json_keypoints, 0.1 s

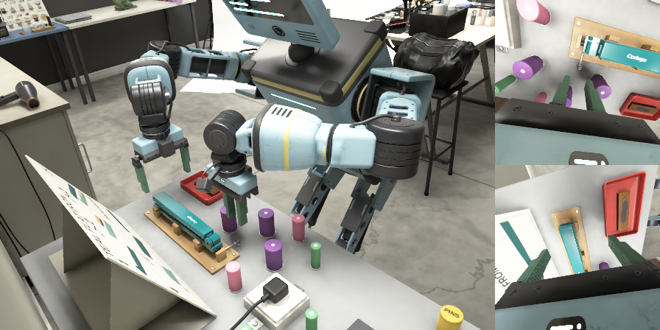R 573 -56 118, 0 0 -100, -100 -1 0, 110. L 527 159 87, 0 1 -100, 1 -100 -1, 29. Base. Camera 933 732 644, -53 -67 -52, -75 65 -8
{"right": {"points": [572.7, -56.0, 238.1, 638.0, -55.0, 118.3, 508.1, -56.8, 118.0]}, "left": {"points": [527.3, 157.6, 207.2, 527.6, 134.2, 87.0, 527.2, 183.0, 87.4]}, "base": [0.0, 0.0, 0.000]}

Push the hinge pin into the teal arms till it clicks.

{"right": {"points": [561.8, -106.8, 244.6, 626.5, -105.9, 124.4, 496.5, -107.8, 124.7]}, "left": {"points": [527.4, 155.3, 197.6, 527.7, 131.6, 77.5, 527.4, 180.4, 77.8]}, "base": [0.0, 0.1, 0.000]}
